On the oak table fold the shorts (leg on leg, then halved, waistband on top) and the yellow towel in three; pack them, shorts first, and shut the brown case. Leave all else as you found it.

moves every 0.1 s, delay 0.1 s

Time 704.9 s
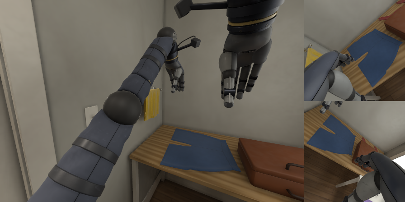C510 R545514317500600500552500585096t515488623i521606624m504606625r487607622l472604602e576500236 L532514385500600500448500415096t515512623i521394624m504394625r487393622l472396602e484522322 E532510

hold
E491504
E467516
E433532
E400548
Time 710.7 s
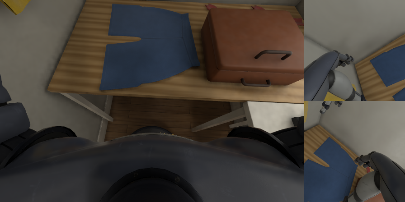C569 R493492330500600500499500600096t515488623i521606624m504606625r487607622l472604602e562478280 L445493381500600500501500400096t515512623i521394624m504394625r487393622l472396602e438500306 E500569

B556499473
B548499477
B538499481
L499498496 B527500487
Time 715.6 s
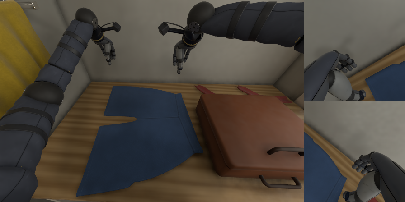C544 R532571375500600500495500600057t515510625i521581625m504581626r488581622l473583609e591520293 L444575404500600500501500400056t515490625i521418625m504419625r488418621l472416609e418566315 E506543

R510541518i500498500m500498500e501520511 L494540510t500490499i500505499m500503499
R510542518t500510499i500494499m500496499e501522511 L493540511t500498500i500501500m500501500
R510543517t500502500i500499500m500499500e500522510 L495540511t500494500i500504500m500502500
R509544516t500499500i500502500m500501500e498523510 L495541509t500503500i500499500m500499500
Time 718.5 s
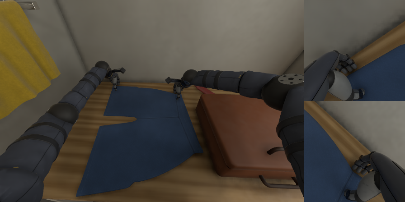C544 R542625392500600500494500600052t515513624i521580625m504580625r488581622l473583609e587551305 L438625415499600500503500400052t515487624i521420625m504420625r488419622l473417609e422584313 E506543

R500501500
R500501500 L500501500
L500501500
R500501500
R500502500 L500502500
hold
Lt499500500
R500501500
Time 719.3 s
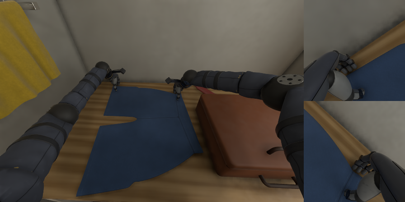C544 R542626392500600500494500600051t515514624i521580625m504580625r488581622l473583609e587551306 L438626415500600500503500400052t515487624i521420625m504420625r488419622l473417609e422585313 E506543

hold
L499503500
Rt499500500
hold
Lt500500501
Rt500499500
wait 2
Lt500501500
R500502500
hold
Rr500497500l500497500 Lt500500499r500503500l500503500
Rt500507500i500496500m500498500r500493500l500493500 Lt500494499i500503500m500501500r500506500l500506500
Rt501513498i500493499m500496499 Lt500498500i500502500m500502500r500502500l500501500
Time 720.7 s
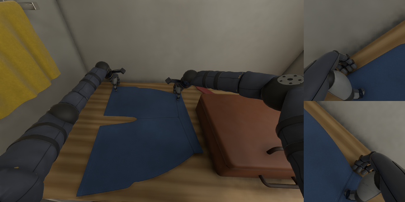C544 R542626392500600500494500600050t515515624i521580625m504580625r488578622l473580609e587551305 L438626415500600500503500400051t515486624i521421625m504420625r488422622l472420609e422585313 E506543

Rt501518497i500491499m500495499 Lt500493500i500503500r500504500l500503500
Rt501517497i500491499m500494499r500497500l500497500 Lt500498500m500503500r500501500l500499500
R500502502500500500500t500509499i500495500m500495500r500496500l500496500 L500504501t500495500i500503500m500501500r500504500l500504500
Rt500501500m500496500r500494500l500495500 Lt501487498i500507499m500503499r500503500l500504500
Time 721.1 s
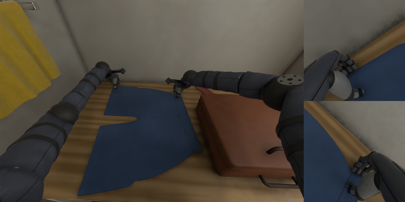C544 R542626392500600500494500600025t516531622i521569624m504573624r488572622l473574609e587551306 L438626415500600500503500400046t515484624i521424625m504423625r488425622l472422609e422585313 E506543

Rt499498501m500497500r500494500l500495500 Lt500496500i500501500m500501500l500503500
R500502501t499497501l500496500 L499504501t500501500i500498500r500497500l500497500
Rt499496501r500497500l500497500 L499504501t500504501
R500503500i500501501 Lt500504500
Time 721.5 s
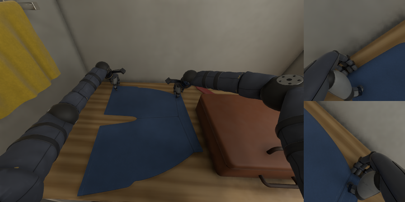C544 R542626393499600500494500600025t516530623i521569624m504570624r488567622l473569609e587551306 L438626415500600500503500400041t515480624i521424625m504423625r488424622l472422609e422585313 E506543

Rt499496502m500500501 Lt500504500
Rt499496502 L499505500t500501500i500502500m500502500r500502500l500502500
Rt499494501i500501500m500501500r500502500l500502500 Lt500494500m500501500r500505500l500505500
Rt499492501i500503500m500502500r500506500l500506500 Lt501486498i500506499m500503499
R500504500t500491501i500504500m500504500r500508500l500508500 Lt501479496i500509499m500504499
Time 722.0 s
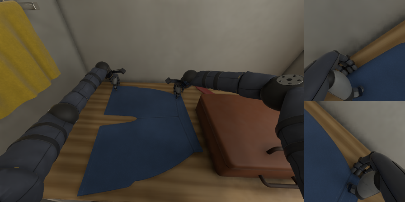C544 R542626393499600500494500600028t515528623i521570625m504571625r488567622l472569609e587551306 L438626416500600500503500400040t515480624i521426625m504425625r488427622l472425609e422585313 E506543

Rt500492501 Lt501483496r500502500l500502500
Rt500491501 Lt500493499i500503500m500503500r500503500l500503500
Rt499491501 L499504500t499501501m500502500r500505500l500505500
Rt499491501 L499504500t499504502m500502501
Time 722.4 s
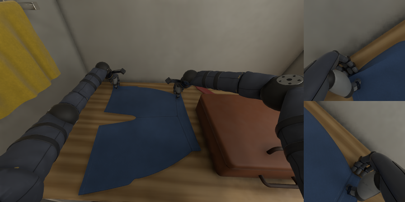C544 R542626393499600500494500600036t516523624i521574625m504574625r488574622l472576609e587551306 L438626415500600500502500400018t516464621i521433624m504429624r488430622l472428609e422585313 E506543

R500503500t499497501r500498500l500498500 Lt499505502r500503500l500503500
Rt500504500i500497500m500499500r500494500l500495500 Lt499506502i500498501m500500501r499500500l501500500
Rt500511498i500495499m500497499r500495500l500495500 Lt499510502i500496501m500498500r500496500l500496500
Rt499500500i500499500m500498500r500501500l500501500 Lt499512502i500495501r500494500l500494500
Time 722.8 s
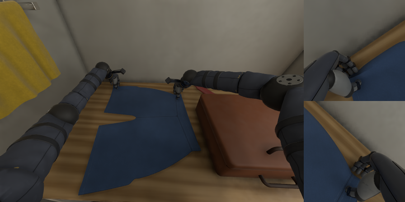C544 R541626393499600500494500600036t515522624i521572625m504574625r488570622l472573609e587551306 L438626416500600500503500400021t516467623i521432625m504430625r487433622l472431609e422585313 E506543

Rt500503500i500498500r500498500l500497500 Lt499512501m500498500r500495500l500495500
Rt500505499i500497500m500498500r500497500 Lt499511501i500497500
Rt501506499i500495499 Lt499508501i501500500m500501500r500501500l500501500
R501504500t501508498i500495499m500497499r500497500l500498500 Lt500504501m500499500r500504500l500503500
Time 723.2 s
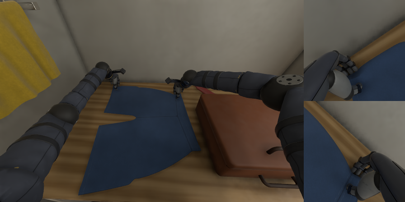C544 R541626393499600500494500600027t515528623i521569625m504571625r488568622l472570609e587551306 L438626416500600500503500400032t515476623i521428625m504428625r487428622l472426609e422585313 E506543

Rt500504500i500498500m500498500l500498500 Lt500495500i500504500m500501500r500506500l500505500
Rt500500501r500498500 Lt501488498i499507499m500503499r500504500
Rt500501500i500499500m500499500r500498500l500498500 Lt502480495i499510497m500505498
R500504502t500502500i500498500m500498500r500498500l500498500 Lt503475492i499513496m500507498r500502500l500502500
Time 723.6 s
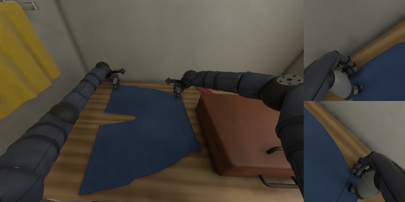C544 R542626393499600500494500600021t516532623i521566625m504569625r488566622l472568609e587551306 L438626416500600500503500400022t515469623i521433625m504430624r487433622l472431609e422585313 E506543

R500504501t500503500i500497500r500498500l500498500 Lt502481493i500511497m500507499r500503500l500503500
Rt500509498i500495499m500497500 Lt501488496r500503500l500504500
Rt501515496i500492498m500495499r500498500l500498500 L499504501t500492497i500508498m500505499r500503500l500504500
Rt501517494i500491497m500494498r500498500l500498500 Lt500493498m500504500r500503500l500504500
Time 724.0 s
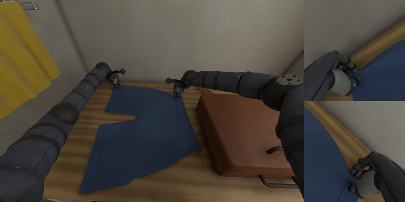C544 R542626393499600500494500600014t516536622i521562624m504566625r488564622l472565610e587551306 L438627416500600500503500400002t517455619i521440623m504436624r487436622l472434609e422585313 E506543

Rt501511496i500493498m500495499r500497500l500497500 Lt500496499i500506499r500503500
Rt500504499i500495499m500498500r500497500 Lt499499500i500504499m500502500r500503500l500503500
R500503501t500500501i500497500l501498500 L499505500t499502501i500503500
R500504501t499498501i500498500r500498500l501498500 Lt498505502i500501500m500501500r500502500
Lt499504502
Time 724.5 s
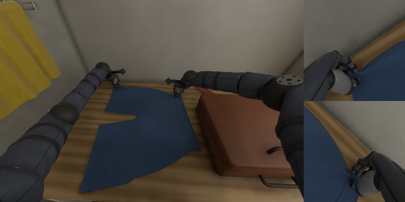C544 R541626393499600500494500600005t516541622i521560624m504562624r488559622l473561610e587551306 L438627416500600501502501400004t517458621i521440624m504437624r487441622l472439609e422585313 E506543

Rr500498500l500498500 Lt499500501i500502500
Rt499501500 Lt500497499i499504499m500502499
Rt500508497i499494498m500497499 Lt501489496i499508498m500505499r500501500l501501500
Rt501517493i499489496m500495498 Lt501482492i499512496m500507498
Rt503527485i499483493m500492497 Lt503476488i499516494m500508497r500501500l500501500
Rt504529484i499481492m500492497 Lt503473485i499518493m501509497r500502500l500502500
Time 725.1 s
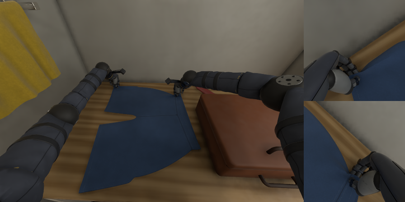C544 R541626393499600500494500600002t516543621i520559624m504560623r488558622l473560610e587551306 L438626416500600501502501400000t517456621i520441624m504441624r487442622l473440609e422585313 E506543

R501504500t504530483i499480492m500491497r500499500l500499500 L499506500t504471483i500520492m501509497l500502500
Rt504530482i500479491 Lt504470482i500521491r500502500l500502500
Rt505530482i502477491m501491497r500498500l500498500 Lt504470481i499522490m500508496r500502500l500502500
Rm501490496 Lt503469481i498523490m500508496r500502500l500502500
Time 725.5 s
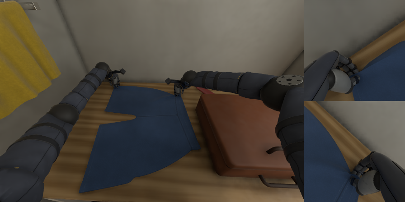C544 R541626393499600500493499600000t515545621i516561625m504559624r488557622l472558610e587551306 L438626416500600501502501400000t516455621i519441624m504444623r487445622l472443609e422585313 E506543

Rt506530482i503476490r500498500 Ll500502500
Rt506531481i504476490m501490496l500499500 Lr500501500
Rm501490496r500498500l500498500 Li499524490m501508497r500501500
Rt502531481i497475489m501491496
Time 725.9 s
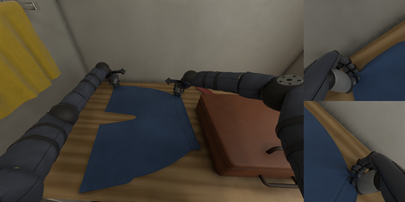C544 R542626393500600501494499600000t519545621i523560625m504556623r488555622l472557610e587551306 L438626416500600501503501400000t517454621i521441625m504444623r487446622l472444609e422585313 E506543

R499504501 Lt504469480m500509496r500501500l500501500
Rm500491496 Lt504468480i500525489
L499506501499500500500r500501500
Rt502532480i497474489r500499500l500499500
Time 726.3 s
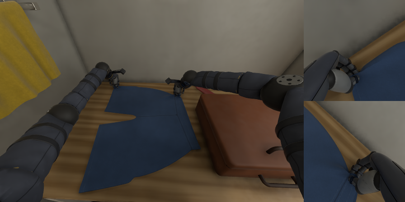C544 R542626393500600500494499600000t519545621i523560626m504555623r488554622l472555609e587551306 L438626416500600501502501400000t518455621i521441625m503445623r487447622l472445609e422585313 E506543

L500506500l500501500
hold
Ri499473488m501492497r500499500l500499500 Lt503468480
Rt503532480i499473488
R500503500 L500504500
R500501499i499472488 L500501499r500501500
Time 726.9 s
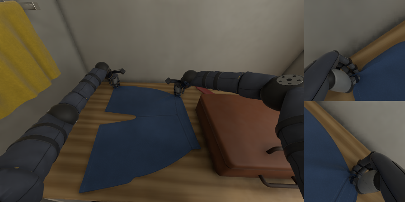C544 R542626393499600500494499600000t518546621i520561626m503554623r488552622l472554610e587551306 L438626416500600501502501400000t518454621i522441625m503446623r487448622l472446609e422585313 E506543

R500498499t503532480r500499500l500499500 L500496497i497526489
R500493498m501491496 L500490495t503468480
R501489496t503532480 L501484494t503468480i497526488m501509496
R501487495500501499500i497471487r500499500 L501481492500501500500t503468480i497527488l500501500
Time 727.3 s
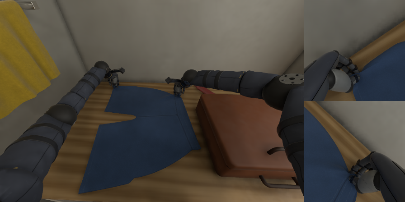C544 R542624391500600500494500600000t519547621i522561627m504553624r488551622l472553610e588549304 L438623414500600500502500400000t518453621i522440626m503446623r487449622l472446609e420585312 E506543

R501487494l500499500 L501480491501501500500r500501500
R500487494502500500500m501492496 L501482490502500500500
R501488493 L500483490502500500500t503468479i497528487m501509496
R501488492502500500500t503532479 L500482489502500500500
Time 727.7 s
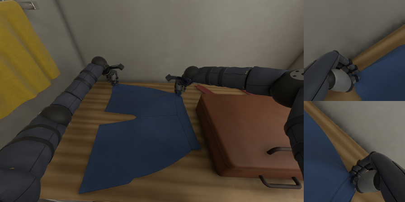C544 R542619389500600502494498600000t518547621i521561627m504553624r488551622l472552610e591545303 L438616410500600502502502400000t518453621i522440627m503446623r487449622l472447609e415585309 E506543

R501488492503500500500 L500482488502500500500
R500489492503500500500 L501483488503500500500m502509496l501501500
R500488492503500500500 L501483488503500500500
R501489492502500500500 L501484487502500500500
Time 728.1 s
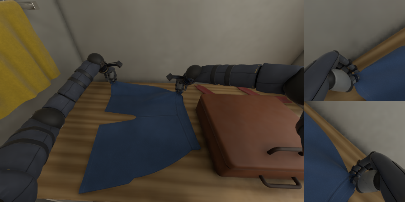C544 R542614386500600506494495600000t518547621i521561627m504553624r488550622l472552610e594541300 L439608405499600506502506400000t518453621i521440627m504447624r488450622l472448609e409586307 E506543

R501489491502500500500 L500484486502500500500
R501489491502500501500 L501484486502500500500
R501489490503500501500 L501484485502499500500
R501489490503500500500 L501484484502500500500
